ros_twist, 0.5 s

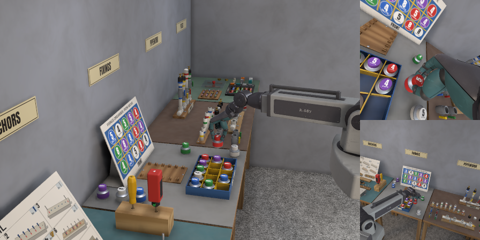R 601 -232 924, 0 0 -100, 94 -35 0, 25, tips 15 27 122, 23 67 123, 6 67 123, -8 29 65, -17 31 56. Base. Camera 428 1379 1639, 20 -91 -36, -98 -21 -1

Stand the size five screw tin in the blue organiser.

twist: {linear: {x: -0.005, y: 0.112, z: 0.003}, angular: {x: 0.00, y: 0.00, z: -1.31}}
gripper: {position: 0.010}
thumb: {thumb_x: 0.000, thumb_y: 0.000, thumb_z: 0.000}
index: {index_x: 0.000, index_y: 0.000, index_z: 0.000}
middle: {middle_x: 0.000, middle_y: 0.000, middle_z: 0.000}
ring: {ring_x: 0.000, ring_y: 0.000, ring_z: 0.000}
little: {little_x: 0.000, little_y: 0.000, little_z: 0.000}
cmd_vel: {linear: {x: 0.000, y: 0.000}, angular: {z: 0.000}}
